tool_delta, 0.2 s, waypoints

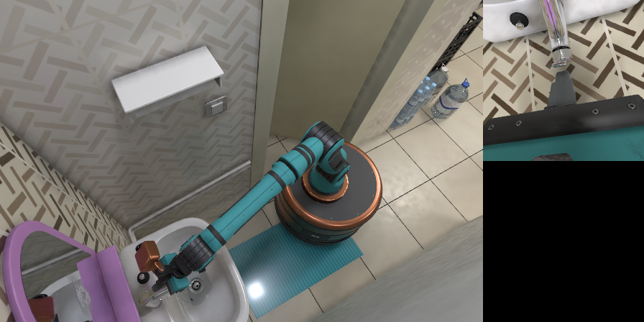R -267 1085 116, -64 69 -35, 48 0 -88, 0. Camera 2103, 0 88 47, 100 0 0

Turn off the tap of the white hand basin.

R525499514500501500501
